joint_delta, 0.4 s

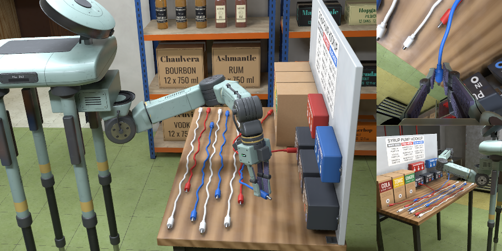R joints -14 105 79 91 -99 -89 -29, 697 -332 107, 14 -17 -98, 77 64 0, 17. Torso joints 609. Base. Camera 581 -1541 889, -6 90 -42, 100 5 -5

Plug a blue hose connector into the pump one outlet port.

R488522511499504487339483 B500500500
